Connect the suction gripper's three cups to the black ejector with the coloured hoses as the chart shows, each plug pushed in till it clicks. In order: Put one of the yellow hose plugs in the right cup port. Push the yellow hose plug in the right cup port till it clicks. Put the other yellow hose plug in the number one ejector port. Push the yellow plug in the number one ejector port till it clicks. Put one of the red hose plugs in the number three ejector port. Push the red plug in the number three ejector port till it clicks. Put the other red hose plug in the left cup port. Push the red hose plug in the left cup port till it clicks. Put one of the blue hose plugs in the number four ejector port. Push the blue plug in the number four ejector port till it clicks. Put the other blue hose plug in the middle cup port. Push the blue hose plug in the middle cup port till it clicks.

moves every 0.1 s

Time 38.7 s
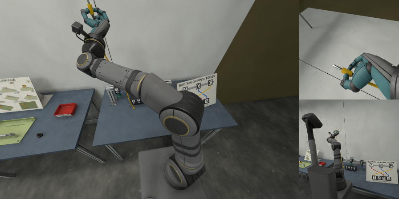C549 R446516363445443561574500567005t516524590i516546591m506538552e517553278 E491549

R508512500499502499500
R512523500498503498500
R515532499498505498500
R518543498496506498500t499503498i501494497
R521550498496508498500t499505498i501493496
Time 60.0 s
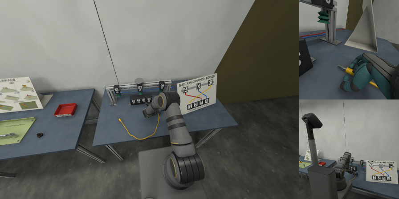C549 R514697382490583555598500519014t514520591i514558591m505536563e520592320 E491549

hold
Ri500499500
R500502500
Rm500500502
hold
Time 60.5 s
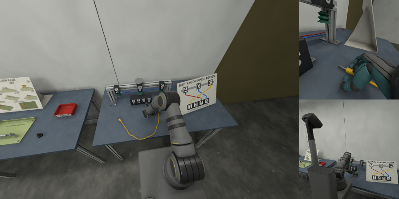C549 R514697382490583555598500519015t514520591i514558591m505537562e520592320 E491549

R500501500
R500495500i500500499
R500486501
R501472501501500500500i499500500
R501461500i500500501m500500499
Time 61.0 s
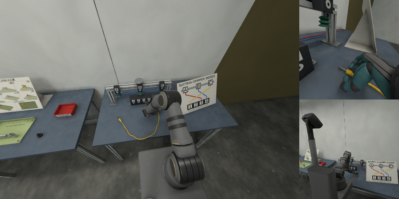C549 R514692382489583555598500519015t514520591i514559591m505537564e521588319 E491549

R501462500
R500470500
R501483501
R501491500
hold
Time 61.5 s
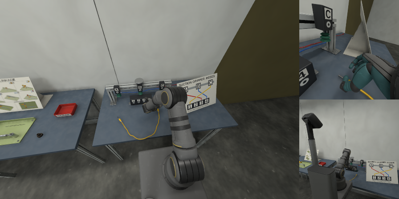C549 R514680382489583555598500519015t514520591i514558592m505537563e522579314 E491549

R500499500
hold
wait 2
R502501496
R504503491500501500500
R506507484500503500500
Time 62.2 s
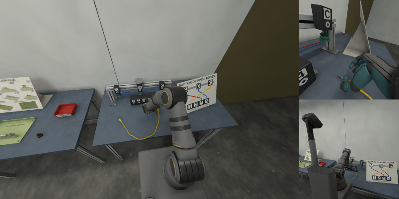C549 R515680380490583555598500519015t514520591i514558592m505537563e522578314 E491549

R508510480500504500500
R509512478500505500500
R510512479500505500500
R509512482499504500500
R507511487499504500500
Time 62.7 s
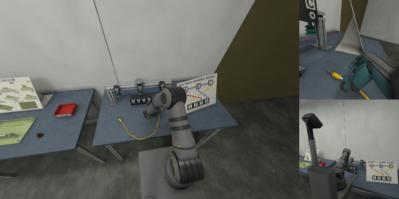C549 R518686371493583556599500512015t514520591i514558592m505537563e522579314 E491549

R505508494
R502505499
R501503501
hold
hold
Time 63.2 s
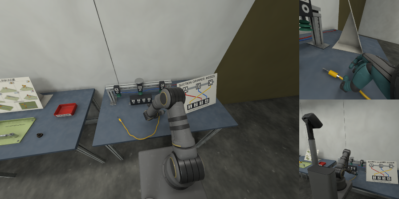C549 R520688370495583555600500510015t514520591i514558592m505537563e521581315 E491549

hold
R500503506
R499508512
R498515520
R498519524
R498519522501501501500
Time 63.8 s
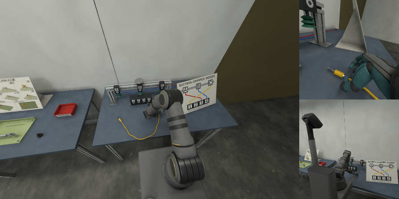C549 R519693376495583555600500509015t514520591i514558592m505537563e521587318 E491549

R499517516
R500513510
R500509506
R500505503
hold
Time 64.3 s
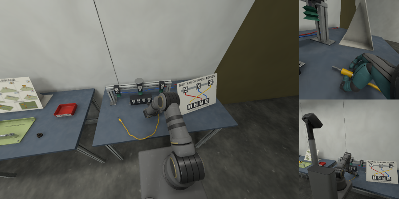C549 R518698381495583556600500508015t514520590i514558591m505537563e520593321 E491549

hold
Rt500503500i500498500
Rt500505500i500495500
R500501500
Rt499500500i500496500
